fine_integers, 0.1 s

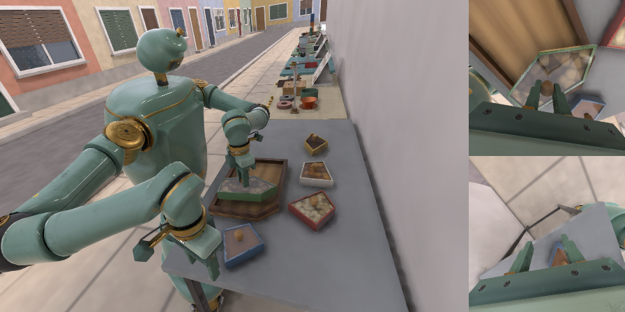R 400 -430 136, -1 0 -100, -94 34 1, 55. L 387 -100 99, -1 0 -100, 70 -71 0, 23. Base. Camera 604 -649 561, -34 79 -52, 94 32 -14
39962,-43020,13611,18041,-25668,-89,5510,38712,-10035,9928,-29063,-11867,80,2295,0,0,0

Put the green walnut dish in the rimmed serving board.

39937,-42985,13638,18048,-25678,-92,5510,38612,-11676,9821,-29407,-11077,112,83,-2,-16,1
